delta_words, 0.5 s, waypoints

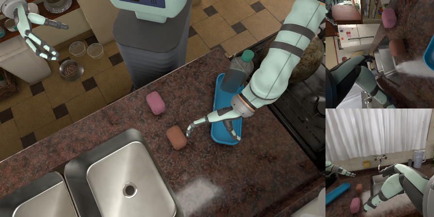R -284 422 346, 80 59 -10, -3 -13 -99, 81, tips 13 -10 103, 18 89 104, 3 90 105. L 120 584 116, -9 69 -72, 99 -2 -15, 81, tips 13 31 89, 18 -110 90, 3 -111 91. Camera 737, -4 94 34, 100 4 0

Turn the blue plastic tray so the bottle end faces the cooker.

R right 0 L right 62 down 68 away 55 tipaway 11 cw 13 tipright 1t500500500i500499500m500500500
